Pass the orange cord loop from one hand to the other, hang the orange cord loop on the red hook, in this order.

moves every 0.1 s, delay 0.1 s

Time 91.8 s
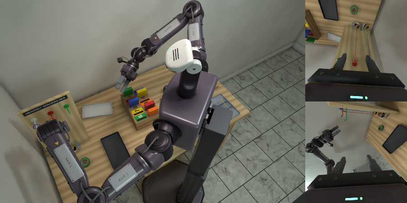C554 R464743451454544423521590538066e562672521 L394748393472584547414500449060e456709304

hold
hold
hold
hold
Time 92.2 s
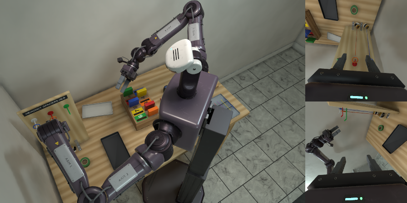C554 R464743451454544423521590538066e562672521 L394748393472584547414500449060e456709304

done
